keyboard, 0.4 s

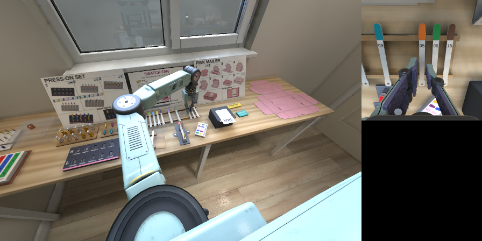R 56 540 587, 0 100 0, 96 0 26, 14. Base. Camera 589, 0 74 67, 100 0 0

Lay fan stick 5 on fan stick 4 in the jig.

> f3 s1
